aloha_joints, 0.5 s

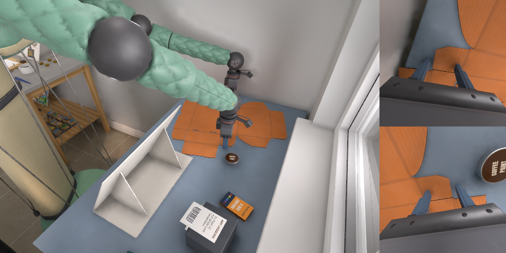R joints 71 19 -118 63 90 -48 62, 857 -110 16, 2 6 -100, -25 -96 -6, 60. L joints 45 14 -43 42 43 -76 0, 942 228 17, -2 -7 -100, -25 -97 7, 60. Torso joints 926. Base. Camera 696 -820 700, 0 77 -64, 100 -4 -4
[0.790, 0.246, -0.748, 0.738, 0.744, -1.322, 0.003, 0.55, 1.236, 0.336, -2.066, 1.091, 1.566, -0.830, 1.089, 0.55, 0.926, 0.000, 0.000, 0.000]

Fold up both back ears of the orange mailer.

[0.800, 0.228, -0.747, 0.689, 0.744, -1.304, -0.015, 0.55, 1.220, 0.324, -2.057, 1.060, 1.569, -0.831, 1.072, 0.55, 0.925, 0.000, 0.000, 0.000]
